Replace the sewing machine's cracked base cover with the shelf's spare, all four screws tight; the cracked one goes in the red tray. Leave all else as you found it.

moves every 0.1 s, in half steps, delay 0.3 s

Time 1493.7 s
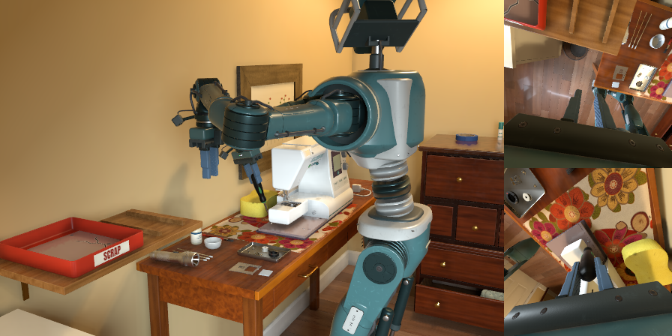C512 R499609706531595502422524558025e554540717 L470573573500600501547500588024e494531503

R500500502464396497500
R500500500464396497500
R500498500464396497500
R502498502466396497500
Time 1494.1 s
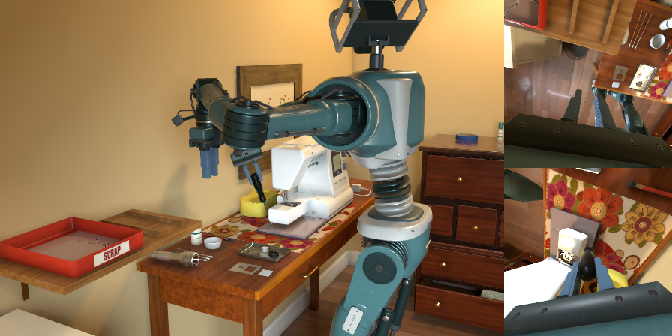C512 R500609706532595502407531480025e554541717 L470573573500600501547500588024e494531503

R502500502466396497500
R500500502464396497500
R500498502464396497500
R500500500464396497500
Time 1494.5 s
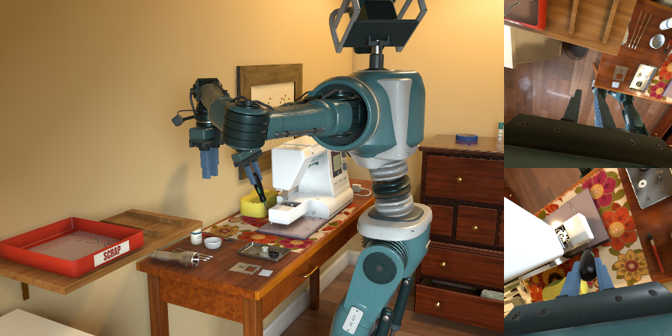C512 R500609706532595503452519414025e554541717 L470573573500600501547500588024e494531503

R500500500464396497500
R498500500464396497500
R498500502466396497500
R498500502466396497500
